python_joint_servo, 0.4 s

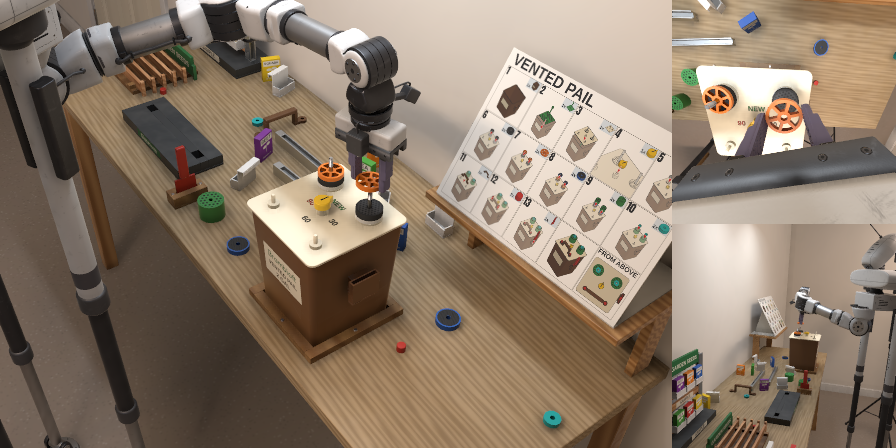R joints 38 103 87 74 82 97 76, 395 -589 327, 6 -1 -100, -16 -99 0, 48. Torso joints 682. Base. Camera -542 -1043 1117, 66 37 -65, 49 -87 1
arm.servo_j([0.669, 1.794, 1.519, 1.297, 1.430, 1.692, 1.322])
arm.gripper.move(0.048)
torso.move(0.682)
base.move(0.000, 0.000, 0.000)

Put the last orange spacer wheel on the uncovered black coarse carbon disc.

arm.servo_j([0.671, 1.791, 1.523, 1.298, 1.434, 1.689, 1.323])
arm.gripper.move(0.046)
